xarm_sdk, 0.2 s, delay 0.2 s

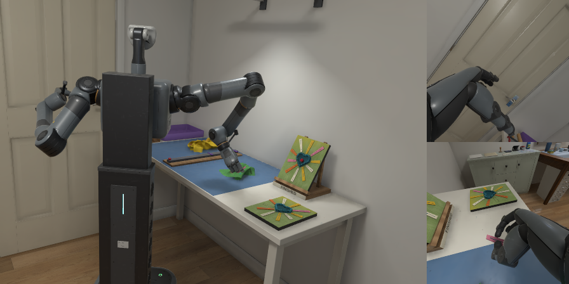R 183 -495 90, 24 -56 -80, -97 -13 -20, 2, tips 17 32 108, 25 55 109, 6 45 63, -13 42 56. L 365 422 381, 91 -40 -12, -41 -90 -11, 96, tips 17 13 122, 29 -106 123, 6 -107 125, -18 -107 121. Camera -1472 -352 683, 96 0 -27, 3 -100 8
right.set_servo_cartesian([182.9, -495.3, 89.5, -166.1, -34.9, -90.6])
right.set_gripper_position(15)
right.move_thumb(17.1, 32.0, 107.6)
right.move_index(24.7, 55.4, 109.0)
right.move_middle(5.6, 45.0, 63.4)
right.move_ring(-13.5, 42.1, 56.4)
left.set_servo_cartesian([364.7, 421.8, 380.9, -137.5, -80.9, -66.7])
left.set_gripper_position(850)
left.move_thumb(16.8, 12.6, 122.0)
left.move_index(29.1, -105.9, 123.5)
left.move_middle(5.6, -106.9, 124.6)
left.move_ring(-18.0, -107.0, 121.0)

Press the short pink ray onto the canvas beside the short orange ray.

right.set_servo_cartesian([82.7, -552.1, 81.2, -168.5, -24.4, -114.1])
right.set_gripper_position(0)
right.move_thumb(18.4, 37.9, 105.5)
right.move_index(24.7, 49.7, 105.3)
right.move_middle(5.6, 45.0, 63.3)
right.move_ring(-13.4, 42.1, 56.4)
left.set_servo_cartesian([364.7, 421.7, 380.8, -137.7, -80.9, -66.5])
